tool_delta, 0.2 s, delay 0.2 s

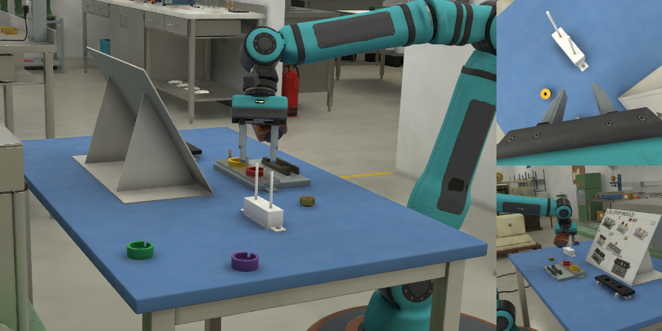R 31 381 1610, 0 89 -45, -100 0 1, 49. Camera 476, 1 24 97, 100 -3 0

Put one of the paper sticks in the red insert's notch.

R554502539497532504500
